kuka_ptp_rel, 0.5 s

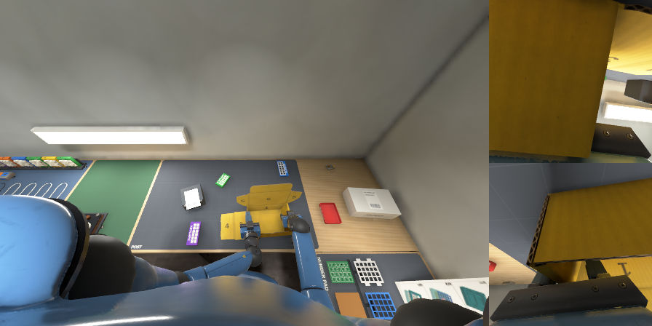R joints -7 -10 90 1 -48 -11, 475 -167 27, 53 7 -85, -26 96 -8, 48. L joints -56 -7 74 -77 -65 107, 433 48 65, 90 24 -35, -26 97 -1, 2. Torso joints 805. Base. Camera 103 13 925, 62 10 -78, 16 -99 0

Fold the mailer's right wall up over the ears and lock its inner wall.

R: PTP_REL {A1 1.43, A2 0.14, A3 -0.19, A4 0.47, A5 0.28, A6 -1.85}
R: GRIP(9.0)
L: PTP_REL {A1 0.09, A2 -0.15, A3 0.17, A4 -0.02, A5 0.10, A6 0.02}
L: GRIP(0.0)
